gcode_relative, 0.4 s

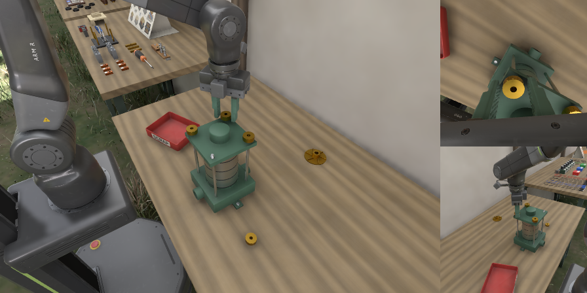R 471 -126 215, 0 0 -100, 58 -81 0, 37. Camera 206 -574 604, 34 63 -70, 86 -51 -4

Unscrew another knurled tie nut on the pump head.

G91 G1 X0.6 Y-0.8 Z-0.6 A-0.1 B0.0 C-51.4 S36.7
